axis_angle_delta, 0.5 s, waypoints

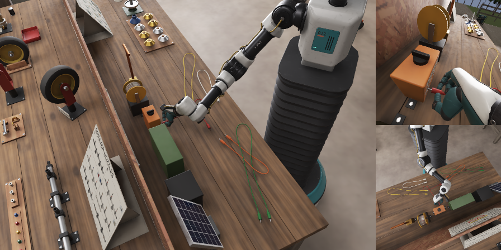R 390 -610 35, 34 -21 -92, -68 -72 -9, 1, tips 18 34 106, 19 57 108, 6 44 64, -10 43 57, -22 42 52. Base. Camera 1268 3 1313, -55 -31 -78, -43 90 -5

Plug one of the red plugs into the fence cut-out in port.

position: 0.1 -0.1 0.0; rotation: 0.02 -0.67 -0.74 0.1; gripper: 0.0; thumb: 0.2 0.8 -0.3; index: 0.1 -0.8 -0.4; middle: 0.0 0.1 -0.1; ring: 0.0 0.0 -0.1; little: 0.1 -0.1 0.0
base: 0.0 0.0 0.0
